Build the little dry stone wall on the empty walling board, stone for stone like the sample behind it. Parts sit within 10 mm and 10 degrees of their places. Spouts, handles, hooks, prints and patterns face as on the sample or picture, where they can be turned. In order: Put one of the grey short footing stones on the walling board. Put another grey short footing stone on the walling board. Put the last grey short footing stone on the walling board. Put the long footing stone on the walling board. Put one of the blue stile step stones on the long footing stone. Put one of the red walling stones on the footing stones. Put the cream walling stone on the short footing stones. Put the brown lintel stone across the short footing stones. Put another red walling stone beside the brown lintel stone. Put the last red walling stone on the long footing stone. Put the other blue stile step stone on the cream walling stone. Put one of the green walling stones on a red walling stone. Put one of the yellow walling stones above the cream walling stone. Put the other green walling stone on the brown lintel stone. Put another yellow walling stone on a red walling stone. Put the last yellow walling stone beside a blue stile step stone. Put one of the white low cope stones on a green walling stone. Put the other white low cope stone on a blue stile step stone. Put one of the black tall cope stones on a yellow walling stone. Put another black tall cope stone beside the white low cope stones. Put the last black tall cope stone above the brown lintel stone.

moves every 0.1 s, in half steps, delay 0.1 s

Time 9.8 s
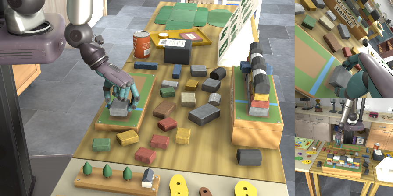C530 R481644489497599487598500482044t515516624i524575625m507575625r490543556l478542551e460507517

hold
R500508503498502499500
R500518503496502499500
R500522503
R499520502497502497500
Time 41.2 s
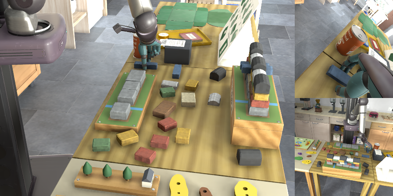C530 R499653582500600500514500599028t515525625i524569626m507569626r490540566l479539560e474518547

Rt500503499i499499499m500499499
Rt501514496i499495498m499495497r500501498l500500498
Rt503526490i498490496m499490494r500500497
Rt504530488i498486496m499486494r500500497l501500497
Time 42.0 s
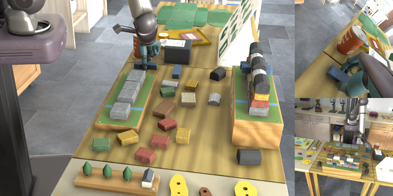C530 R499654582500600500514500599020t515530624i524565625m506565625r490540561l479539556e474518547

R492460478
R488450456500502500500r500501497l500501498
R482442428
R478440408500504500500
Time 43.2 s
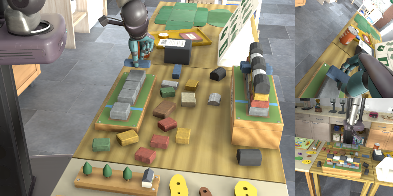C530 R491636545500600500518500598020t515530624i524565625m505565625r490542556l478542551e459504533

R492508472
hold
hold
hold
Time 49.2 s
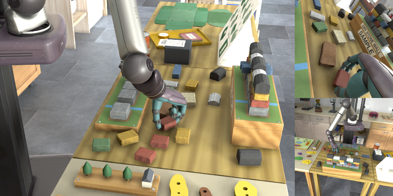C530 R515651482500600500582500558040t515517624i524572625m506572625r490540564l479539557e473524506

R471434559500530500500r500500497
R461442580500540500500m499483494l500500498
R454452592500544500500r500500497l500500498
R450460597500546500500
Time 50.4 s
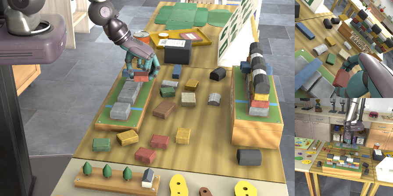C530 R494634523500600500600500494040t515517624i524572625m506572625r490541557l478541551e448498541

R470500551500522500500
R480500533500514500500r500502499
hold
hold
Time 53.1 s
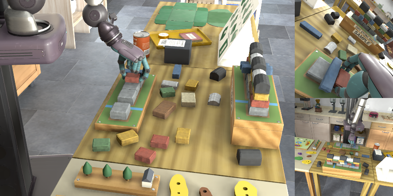C530 R489641532500600500598500481040t515517624i524572625m506572625r490543556l478542551e457505553

Rt502524494i499487497m500487496
Rt501508499i500496499m500496499
R498498499t500499500i500501500m500501500
R498494499t500497500i500504500m500503500
R498484499t500496500i500505500m500505500
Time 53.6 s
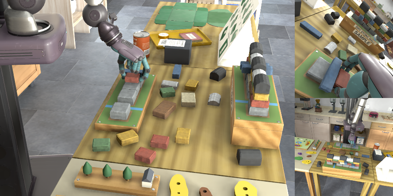C530 R489641532500600500598500481044t515514625i524574625m506574625r490543556l478542551e457504553

R503472497t500486499i500516500m500517499r500498504l500498504
R519460490500498500500t500488500m500515500l500499503
R544456482500496500500t500493500r500498507l501498506
R577466471500494500500r500499504l501499503
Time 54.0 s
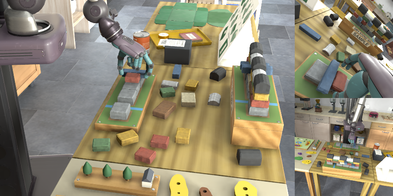C530 R492636531500600500598500482072t515502624i524589625m506590625r490541560l478540554e450500550

R603484461500492500500t500501500r500500504l500500503
R618506456500490500500r500500502l500500502
R625522454500490500500r500500502
R622534454500490500500r500500502l500500502
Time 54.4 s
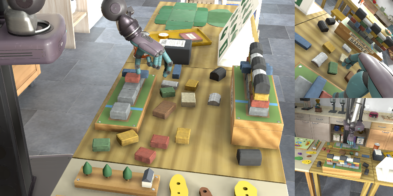C530 R509636525500600500599501487072t515503624i524590625m506590625r490541564l478539558e455502542

R620540457500490500500
R606542461501490498500r500499501l501500501
R588542467501492498500e563554454
R566534475e548544468
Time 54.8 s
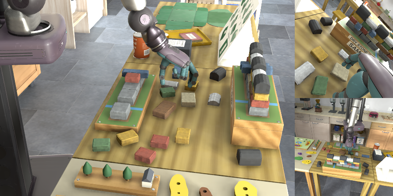C530 R527642519499600500600501492072t515503624i524590625m506590625r490540566l479540559e467510532

R544526482
R525514492
hold
hold
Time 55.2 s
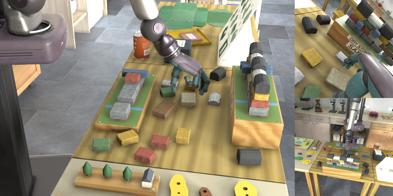C530 R533646517499600501600501493072t515503624i524590625m506590625r490540566l479540559e471514529

hold
R498500499
hold
R498506499t500505500i500494500m500495500
R498518499498498499500
R498530499t500505500i500494500m500495500
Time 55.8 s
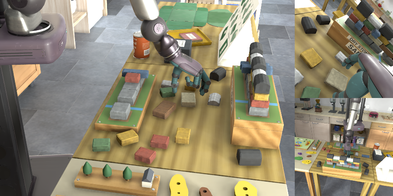C530 R533646517500600501600500493066t515506624i524586625m506588625r490540566l479540559e472515530

R498538499t500505500i500495500m500495500
R500534500i500495500m500495500
R498528499t500504500i500495500m500495500
R500518500t500504500i500495500m500495500
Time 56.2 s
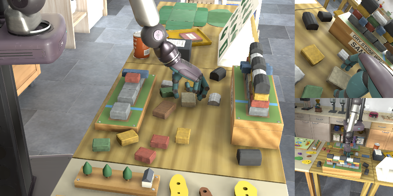C530 R533652517500600500600500494054t515511624i524580625m506581625r490540566l479540559e476520531

R498510499t500504500i500495500m500495500
Rt500504500i500495500m500495500
Rt500504500i499500500m500495500
Rt500504500i500501500m500495500
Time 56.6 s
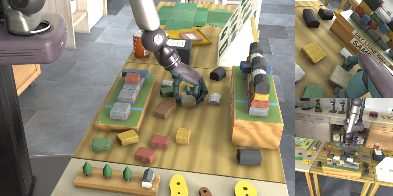C530 R534654517500600500600500494044t515515624i524575625m506575625r490540566l479540559e477521532

Rt500501500i500499500m500499500
R497498500t501512498i500493499m500494498r500501499l500500499
R497486500t502524495i499487498m499489496r500500497l500500497
R497470500t502532491i498484496m499485494
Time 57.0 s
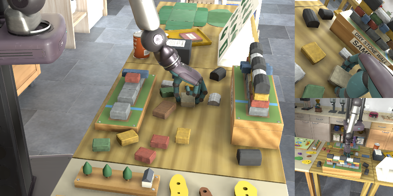C530 R533654517500600500600500494042t515517624i524574625m506574625r490540565l479540559e477521532

R486446501500502500500r500500497l500500497
R467426501500504500500t502531491i498483496m500484495r500500497
R433416501500506500500r500500497l501501498
R404416503500508500500r500500497l501501498
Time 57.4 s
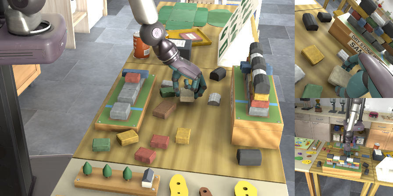C530 R531646517500600500600500493040t515518624i523573625m506573625r490540561l479540555e469512531

R380428503500510500500
R367440506500510500500r500501497l500500498
R359456506500510500500
R357470505500510500500l500500498
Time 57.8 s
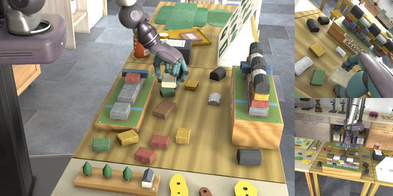C530 R512634517500600500599499488040t515518624i524573625m506573625r491540558l479541553e454501535

R368486504502510501500
R387500504502508501500r499501499l500501499
R415508502
R441512502
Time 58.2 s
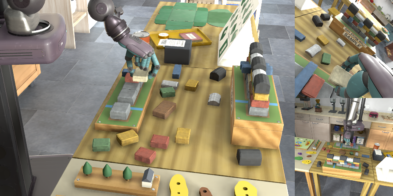C530 R492632518501600500599499483040t515518624i524573625m506573625r490541557l479541551e447497537

R466508500500502500500t503531491r500501499
hold
hold
hold
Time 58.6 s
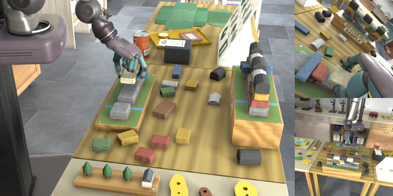C530 R486634518501600500598499482040t515518624i524573625m506573625r490542556l478541551e447497537

hold
hold
R498512499
R498526499e545524509
R497536500
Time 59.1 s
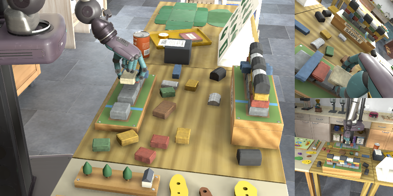C530 R486635518500600500598500482040t515518624i524573625m506573625r490542556l478542551e450498537

R499538502
R499532502500500500500
R499526502
hold
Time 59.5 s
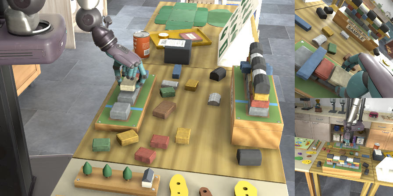C530 R486641518500600500598500482040t515518624i524573625m506573625r490542556l478542551e459504539

hold
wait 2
Rt501516497i499492499m500492498
Rt499500500i500499500m500499500
R498500499t500498500i500502500m500502500
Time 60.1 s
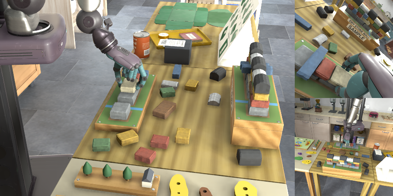C530 R486642519500600500598500482041t515517624i524574625m507574625r490542556l478542551e460505539

R498496499t500496500i500504500m500504500
R498486499t501491500i500511500m500510500r500499502l500499502
R500472497t501485500i500515500m500516500r500497503l500499504
R512454489500506500500t500490500i500511500m500512500r500499506l500499503
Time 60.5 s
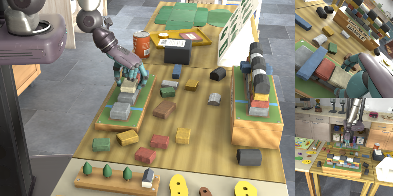C530 R487640519500600500598500482062t515508625i524585626m507584625r490541558l478541553e458503539

R532444477500514500500m500506500r500499504l501499505
R563456459500524500500r500500503
R587478443500530500500t500501500r500500502l501499504
R602512435500534500500r500500502l500500502
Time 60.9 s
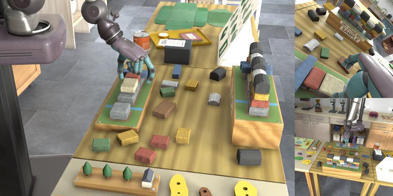C530 R494633513500600500596500472072t515503624i524590625m507590625r490540563l479539558e449498538

R602536435500534500500r500500502
R589556444500532500500r500500502l500500501
R569562456500528500500r500500502
R546556471500520500500
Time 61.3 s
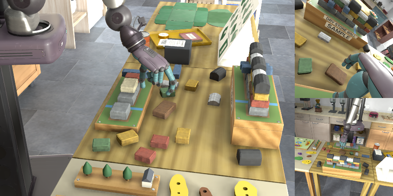C530 R510641504499600501589501455071t515504624i524590625m507590625r490540565l479539560e463507539

R527542481498514499500
R513524490
R505512494
hold
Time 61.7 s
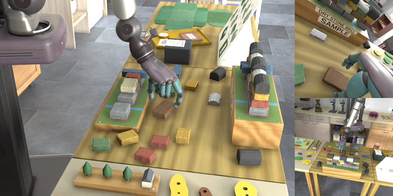C530 R513646502500600500586500450071t515504624i524590625m507590625r490540566l479539560e470513540

R498500499500500500500
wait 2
R499512502t500505500i500495500m500495500
R499524502500498500500
R499534502t500505500i500495500m500495500
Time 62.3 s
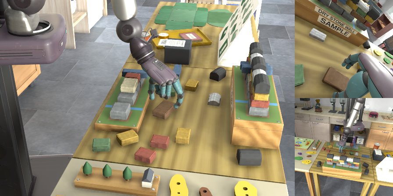C530 R513647502500600500586500450066t515506624i524587625m507588625r490540566l479539560e471514540

R500536500t500504500i500495500m500495500
R498532499t500504500i500495500m500495500
R498524499t500504500i500495500m500495500
R498514499t500504500i500495500m500495500
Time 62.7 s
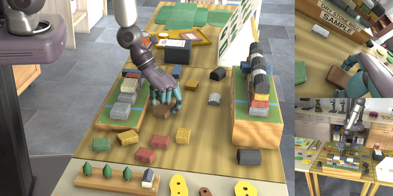C530 R514653502499600500587500450055t515511624i524581625m507581625r490540566l479539560e475519540

Rt500504500i500495500m500495500
Rt500504500i500495500m500495500
Rt500504500i500500499m500495500
Rt500504500i500502500m500495500
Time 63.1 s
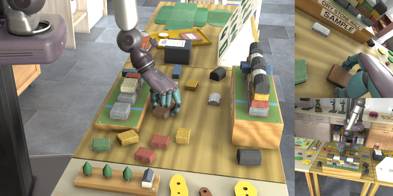C530 R514654502500600500587500450045t515516624i524575625m507576626r490540566l479539560e476520540

Rt500504500i500497500m500498500
Rt501516497i499490499m499492497r500501498l500500498
R498498499t502527493i499485497m499487495r500500497
R498488499t502531492i499485497m499485495r500500497l501500497
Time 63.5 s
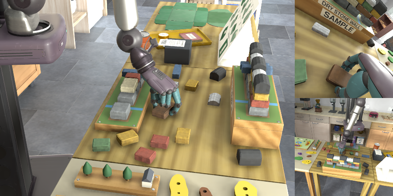C530 R514654502500600500587500450041t515518624i524574625m506574625r490540565l479539559e476520540

R496472499500498500500t502531491i499483496m500484495r500500497
R486448498500492500500t502531491r500500497l501501497
R469430497500486500500r500500497
R444416495501478498500m499484495r500500497l500500498e414420459
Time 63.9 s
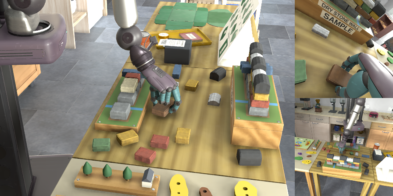C530 R513649502499600500588500452040t515519624i524573625m507574625r490540561l479540555e471514538

R421412494501472498500r500500497l500500498e394414449
R400418494500468500500e382418442
R387432494500468500500r500501498l500501498e382430442
R390456494500470500500e405450448
